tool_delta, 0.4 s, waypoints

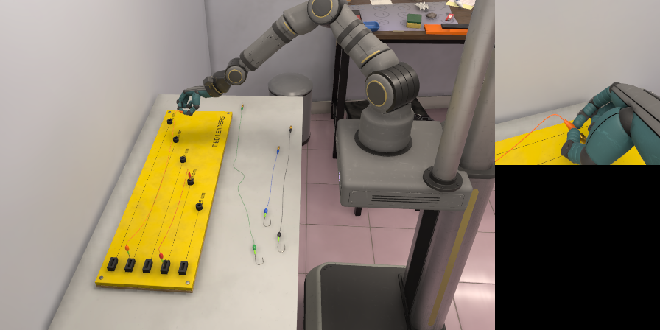R -230 807 1260, -50 73 -47, -68 1 73, 0, tips 15 31 90, 16 46 91, 6 37 55. Base. Camera 935, -3 63 78, 100 4 0

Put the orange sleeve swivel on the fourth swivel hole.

R488533553498559500501t501503499i501496498m500500500 B499499500
